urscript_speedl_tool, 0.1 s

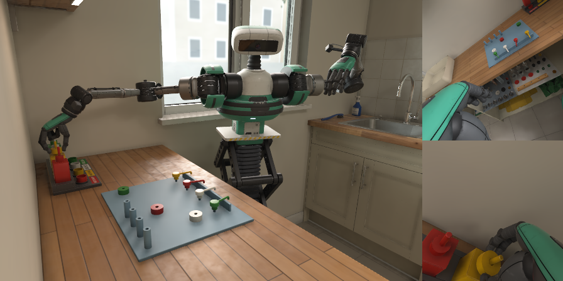R -578 307 1022, -1 100 0, -91 -1 -41, 31, tips 14 25 124, 24 71 125, 6 70 125, -9 40 58, -21 40 52. L 491 101 1144, 0 100 0, 75 0 66, 96, tips 15 12 123, 21 -106 124, 4 -106 125, -13 -107 122, -28 -104 102. Base. Camera 438, 0 26 97, 100 0 0

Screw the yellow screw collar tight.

speedl(in_tool([0.003, 0.003, 0.003, 0.01, 0.03, 1.94]), a=5) # right
rq_move(213) # right
set_thumb([0.000, 0.000, 0.000]) # right
set_index([0.000, 0.000, 0.000]) # right
set_middle([0.000, 0.000, 0.000]) # right
set_ring([0.000, 0.000, 0.000]) # right
set_little([0.000, 0.000, 0.000]) # right
speedl(in_tool([0.000, 0.000, 0.000, 0.00, 0.00, 0.00]), a=5) # left
rq_move(0) # left
set_thumb([0.000, 0.000, 0.000]) # left
set_index([0.000, 0.000, 0.000]) # left
set_middle([0.000, 0.000, 0.000]) # left
set_ring([0.000, 0.000, 0.000]) # left
set_little([0.000, 0.000, 0.000]) # left
set_base([0.000, 0.000, 0.00])
